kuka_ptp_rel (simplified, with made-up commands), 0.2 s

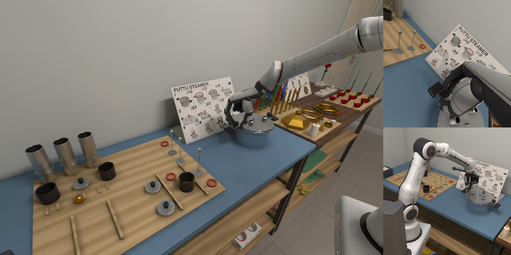R joints 32 18 104 25 33 -61, 626 -269 136, -1 -1 -100, 100 -10 -1, 36, tips 21 38 176, 33 95 178, 9 95 178, -14 57 94, -30 56 84. Torso joints 527. Base. Camera 383 532 571, 46 -73 -50, -84 -54 2

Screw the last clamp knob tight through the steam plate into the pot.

PTP_REL {A1 2.15, A2 2.82, A3 -3.99, A4 2.98, A5 9.60, A6 -18.27}
